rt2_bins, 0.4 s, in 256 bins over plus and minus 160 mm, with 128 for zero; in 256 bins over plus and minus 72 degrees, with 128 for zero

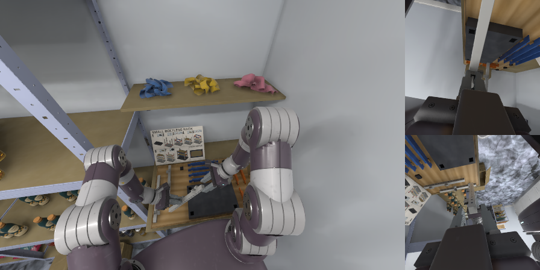R 301 -134 358, 11 61 -79, -98 17 0, 38. L 326 3 222, -13 -74 -66, 98 -18 0, 10. Base. Camera 20 -27 979, 68 -23 -69, -32 -95 0

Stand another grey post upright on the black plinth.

0 130 140 112 128 128 128 151 128 128 128 128 128 128 255 128 128 128
